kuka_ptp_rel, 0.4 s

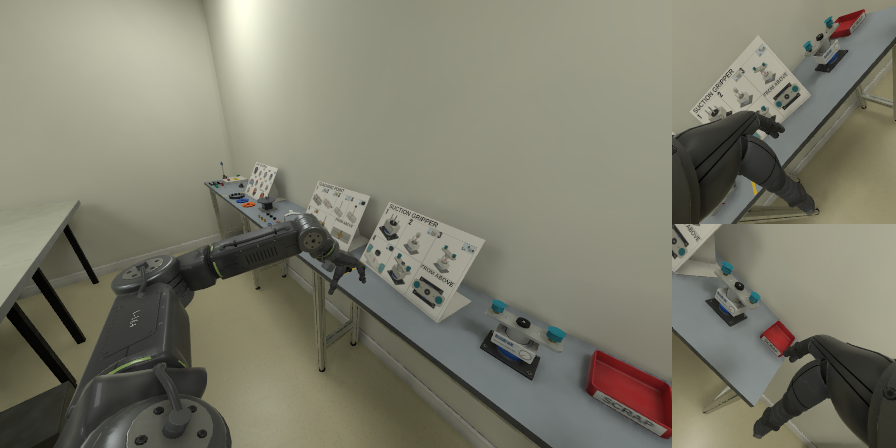R joints 140 44 -144 117 -104 46 -106, 528 -209 216, 0 0 -100, 100 0 0, 81, tips 13 -11 103, 20 89 104, 5 90 105, -8 33 56, -18 33 50. L joints 52 82 -45 110 82 -62 10, 495 370 192, 0 -1 -100, -96 29 0, 81, tips 13 11 103, 20 -89 104, 5 -90 105, -8 -34 56, -18 -32 52. Torso joints 706. Base. Head 43 24. Camera 121 64 590, 67 62 -41, 68 -73 0

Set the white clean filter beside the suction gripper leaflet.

R: PTP_REL {A1 -0.45, A2 -0.23, A3 0.03, A4 -0.64, A5 0.24, A6 -0.27, A7 -0.37}
L: PTP_REL {A1 0.16, A2 -0.67, A3 -0.05, A4 -0.53, A5 -0.31, A6 -0.39, A7 -0.09}
L: SET_little({little_x 1.0, little_y 0.2, little_z -0.6})
SET_base({forward 39.1, left -2.8, turn_left -1.42})
